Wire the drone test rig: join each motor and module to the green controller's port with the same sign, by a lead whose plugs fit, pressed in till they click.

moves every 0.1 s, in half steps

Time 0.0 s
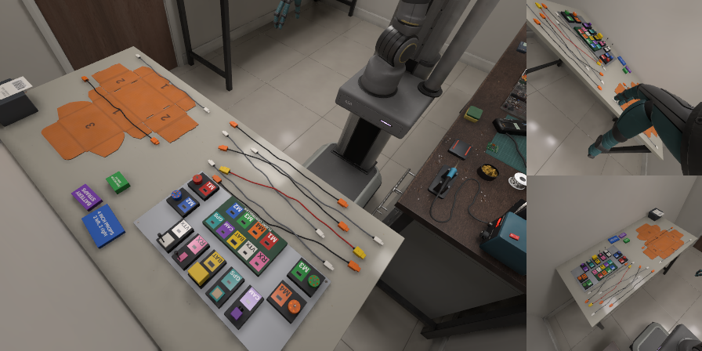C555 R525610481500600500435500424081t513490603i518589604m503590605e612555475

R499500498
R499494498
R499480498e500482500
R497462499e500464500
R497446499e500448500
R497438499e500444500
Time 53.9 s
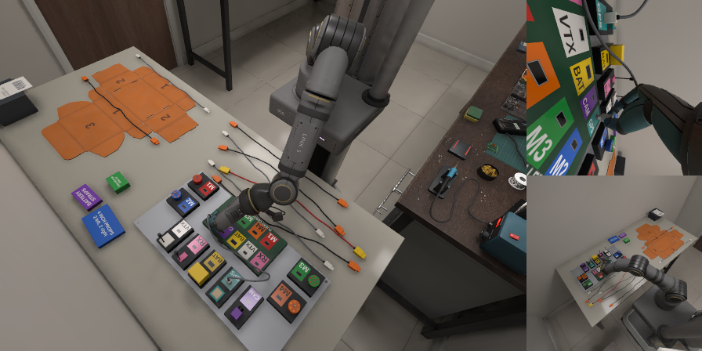C555 R475662327443572538436489424000t512532604i514548605m505537553e539572379

R500494500500498491500
R499500498
R500504500
R498506501
R499508503498502501500
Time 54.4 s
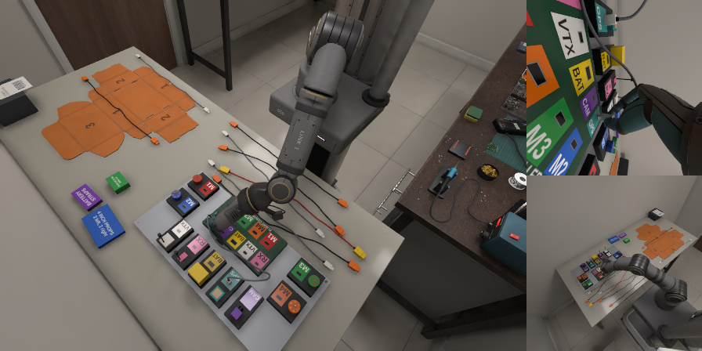C555 R475663327444574538436491424000t512532604i514548605m505537553e538571380

R499508503497504503500
R499508503495504504500
R499506503495504504500
R499506503
hold
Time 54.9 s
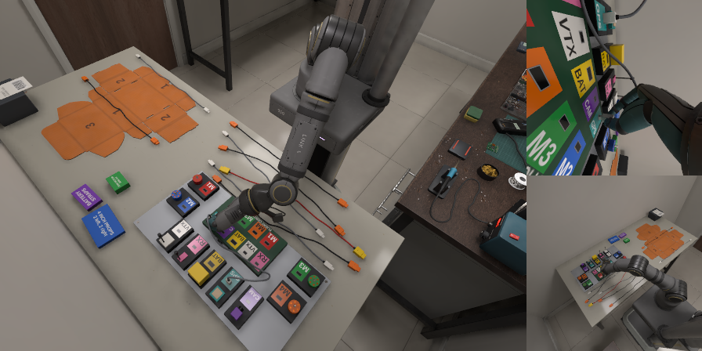C555 R476664327443574537435487425000t511532604i514548605m505537553e539573379

hold
hold
R499508503496500502500t503518493i503481492m500501499
R502510504494500502500t504519492
R502512506493502503500i503481491
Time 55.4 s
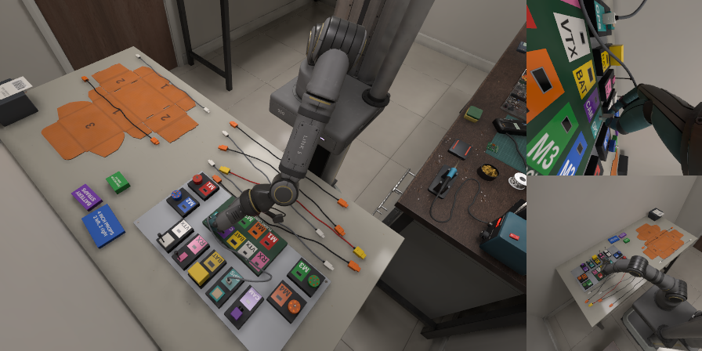C555 R476664327442574535435485426000t510534603i515549606m505538552e540573379

R502512506494502502500i502480491
R501512506496502502500
R498512505498502501500
hold
R498512505
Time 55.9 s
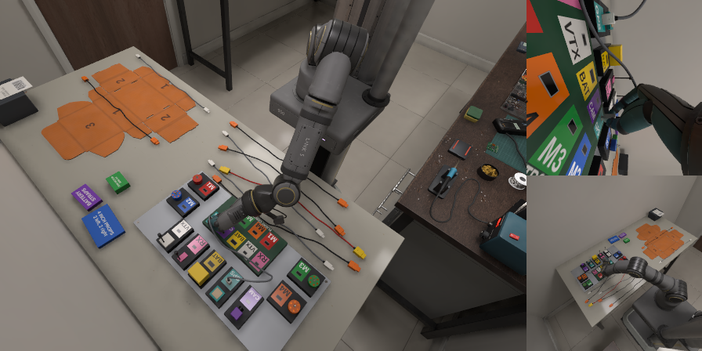C555 R476665327441573534434481427000t508535603i513549605m505538552e541574378

R499510507503500501500
R500510504
R498510505503500501500
R498510505
R498510505502500499500
hold
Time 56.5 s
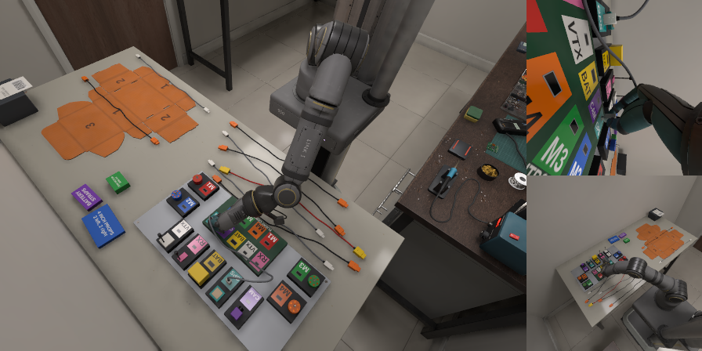C555 R476665327440572535435481427000t508535603i513549606m505538552e541574378

hold
R494504502508496494500t507515494i504480492
R494498501515492489500t506513495i503482493
R491496500515492489500t506511496i503484494
Ri503485494
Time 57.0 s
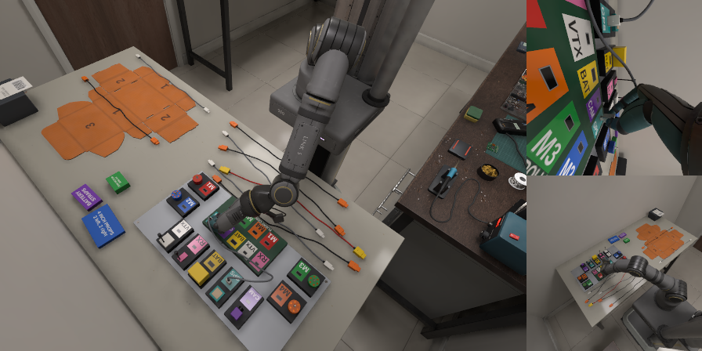C555 R476664327442572537437489424000t509534603i513549606m505538552e540573379

Rt505510497i503486495
hold
Rt504510497i501487495
hold
Rt504510497
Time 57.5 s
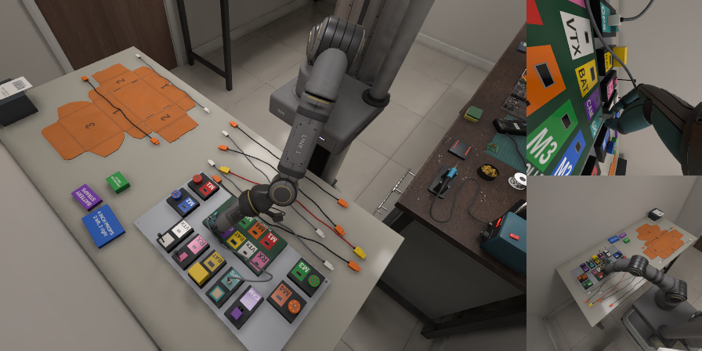C555 R475664327442572538437490423000t510533604i514549605m505538552e539573379

Ri502488496
Ri502488496
hold
R499504503494502502500t504515494i502483493m500500501
R502508506486506508500t505519492i503480491
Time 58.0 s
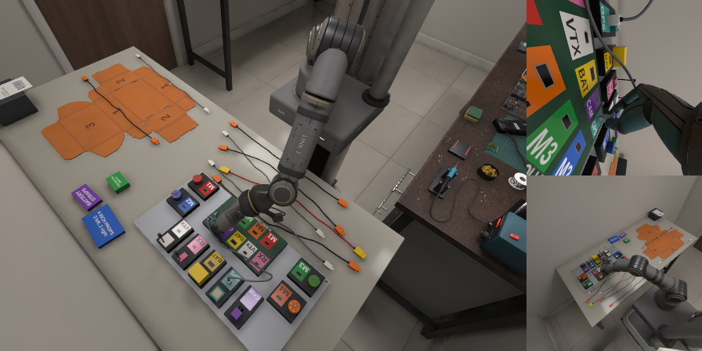C555 R476664327442573537436488424000t509533604i513548606m505538553e539573379

R503510507483508512500
R503512507485508511500
R501514506490506507500i503479491
R501514506
R499514507498502501500
